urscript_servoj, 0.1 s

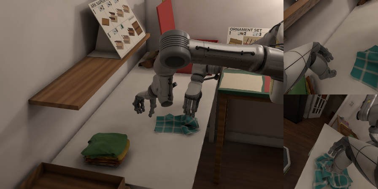R joints 41 40 -60 128 57 -60 0, 461 4 92, 1 7 -100, 10 99 7, 41, tips 14 22 134, 25 80 135, 7 79 135, -11 79 132. L joints 97 49 -132 108 11 -30 119, 664 122 117, 6 -3 -100, -93 37 -7, 38, tips 14 -24 134, 24 -78 135, 7 -78 135, -11 -78 131. Torso joints 739. Base. Camera 125 1362 888, 37 -82 -45, -92 -39 -4
servoj([0.7205, 0.7066, -1.0462, 2.2329, 0.9992, -1.0558, -0.0067]) # right
rq_move(155) # right
set_thumb([0.014, 0.022, 0.134]) # right
set_index([0.025, 0.080, 0.135]) # right
set_middle([0.007, 0.079, 0.135]) # right
set_ring([-0.011, 0.079, 0.132]) # right
servoj([1.6973, 0.8561, -2.2973, 1.8772, 0.1892, -0.5206, 2.0815]) # left
rq_move(162) # left
set_thumb([0.014, -0.024, 0.134]) # left
set_index([0.024, -0.078, 0.135]) # left
set_middle([0.007, -0.078, 0.135]) # left
set_ring([-0.011, -0.078, 0.131]) # left
set_torso([0.739])
set_base([0.000, 0.000, 0.0000])

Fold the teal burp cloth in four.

servoj([0.7252, 0.7097, -1.0432, 2.2385, 1.0060, -1.0602, -0.0020]) # right
set_thumb([0.014, 0.023, 0.134]) # right
set_index([0.025, 0.080, 0.136]) # right
set_middle([0.007, 0.080, 0.135]) # right
set_ring([-0.011, 0.080, 0.132]) # right
rq_move(161) # left
set_thumb([0.014, -0.023, 0.134]) # left
set_base([0.000, 0.000, 0.0001])
